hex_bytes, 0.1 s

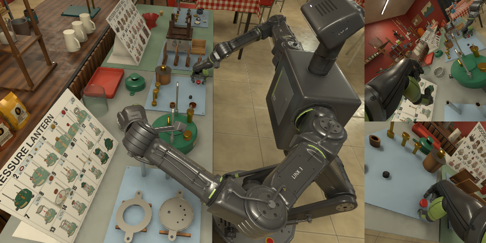R 129 793 1105, 0 100 -1, -97 0 23, 22, tips 15 21 124, 15 73 126, 6 43 75, -10 40 66, -22 39 59. L -106 562 527, -11 93 35, 29 37 -88, 28, tips 16 -17 107, 16 -76 108, 6 -44 74, -10 -40 66, -21 -39 59. Base. Camera 808, 4 71 71, 100 -5 0

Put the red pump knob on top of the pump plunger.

8037FF7ED7F28037F2CAF80082D8008007D87FD800800800800800800800800800800800800800800800B5A800800800800800800800800800800800800800800800800800800
